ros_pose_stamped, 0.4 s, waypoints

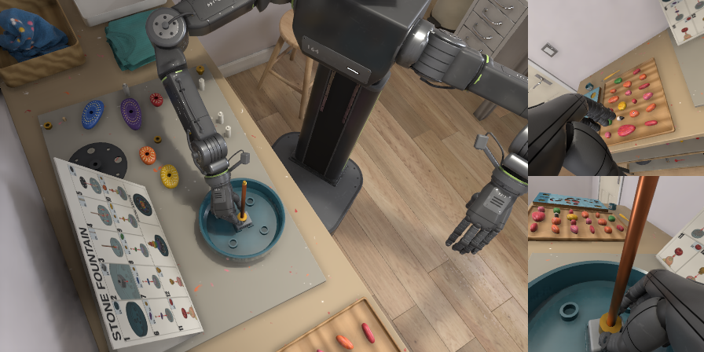R 525 4 63, -21 45 -87, 90 44 0, 9, tips 12 24 104, 12 55 106, 5 37 54, -8 34 48, -18 33 44. L 379 426 324, 0 0 -100, -100 0 0, 81, tips 13 10 103, 18 -89 104, 3 -90 105, -11 -90 102, -24 -88 86. Base. Camera 884 227 1068, -43 -21 -88, -55 83 7
right_pose: {position: {x: 0.5250, y: 0.0040, z: 0.0627}, orientation: {x: -0.513, y: -0.819, z: -0.138, w: 0.216}}
right_gripper: {position: 0.0089}
right_thumb: {thumb_x: 0.0115, thumb_y: 0.0244, thumb_z: 0.1042}
right_index: {index_x: 0.0124, index_y: 0.0547, index_z: 0.1058}
right_middle: {middle_x: 0.0055, middle_y: 0.0372, middle_z: 0.0538}
right_ring: {ring_x: -0.0082, ring_y: 0.0336, ring_z: 0.0484}
right_little: {little_x: -0.0179, little_y: 0.0333, little_z: 0.0438}
left_pose: {position: {x: 0.3793, y: 0.4256, z: 0.3236}, orientation: {x: 0.707, y: -0.707, z: 0.000, w: 0.002}}
left_gripper: {position: 0.0806}
left_thumb: {thumb_x: 0.0126, thumb_y: 0.0104, thumb_z: 0.1033}
left_index: {index_x: 0.0177, index_y: -0.0891, index_z: 0.1042}
left_middle: {middle_x: 0.0033, middle_y: -0.0896, middle_z: 0.1052}
left_ring: {ring_x: -0.0105, ring_y: -0.0901, ring_z: 0.1021}
left_little: {little_x: -0.0237, little_y: -0.0879, little_z: 0.0857}
base: {forward: 0.0000, left: 0.0000, turn_left: 0.000}

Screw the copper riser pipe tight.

right_pose: {position: {x: 0.5234, y: 0.0031, z: 0.0633}, orientation: {x: -0.765, y: -0.589, z: -0.211, w: 0.151}}
right_gripper: {position: 0.0000}
right_thumb: {thumb_x: 0.0146, thumb_y: 0.0370, thumb_z: 0.1002}
right_index: {index_x: 0.0153, index_y: 0.0396, index_z: 0.1000}
right_middle: {middle_x: 0.0054, middle_y: 0.0377, middle_z: 0.0532}
right_ring: {ring_x: -0.0082, ring_y: 0.0341, ring_z: 0.0479}
right_little: {little_x: -0.0178, little_y: 0.0338, little_z: 0.0432}
left_pose: {position: {x: 0.3787, y: 0.4249, z: 0.3242}, orientation: {x: 0.707, y: -0.707, z: 0.000, w: 0.001}}
base: {forward: 0.0000, left: -0.0001, turn_left: 0.000}
